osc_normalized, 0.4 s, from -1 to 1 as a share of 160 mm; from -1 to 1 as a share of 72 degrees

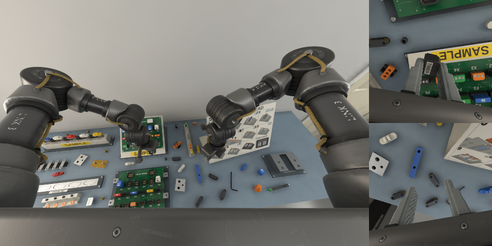R 360 -120 192, 0 0 -100, 67 -74 0, 45. L 421 182 117, 13 -4 -99, 28 96 0, 24. Base. Head 0 52. Camera 126 0 739, 62 0 -79, 0 -100 0

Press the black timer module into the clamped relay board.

[0.000, 0.000, 0.000, 0.000, 0.000, 0.000, 0.19, -0.392, 0.444, -0.008, 0.028, 0.028, -0.552, 1.00, 0.000, 0.000, 0.000, 0.000, 0.000]
